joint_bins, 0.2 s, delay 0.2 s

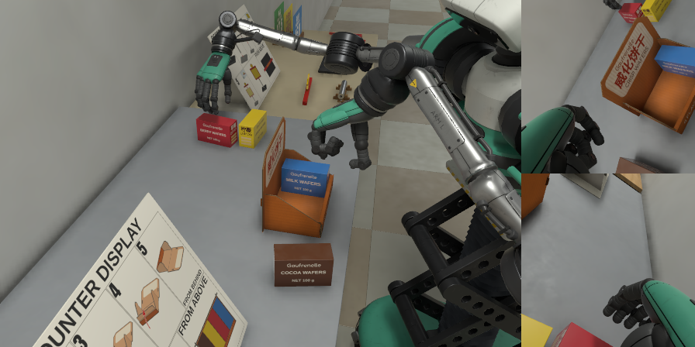R joints 81 47 -37 46 89 -93 -63, 615 -413 122, -5 4 -100, 54 84 1, 59, tips 15 9 125, 21 84 126, 4 84 126, -13 84 122, -28 87 109. L joints 95 56 -55 129 85 -89 22, 423 116 239, 4 16 -99, -70 71 8, 29, tips 16 -16 107, 16 -77 107, 6 -44 74, -10 -41 66, -21 -39 60. Torso joints 189. Base. Camera 626 794 683, -8 -83 -55, -99 10 -1

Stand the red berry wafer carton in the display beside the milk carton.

122 127 129 127 128 133 124 159 128 128 128 128 128 128 128 128 128 128 128 128 128 128 128 128 128 128 128 128 128 128 77 128 128 128 128 128 128 128 128 128 128 128 128 128 128 128 128 128 128 128
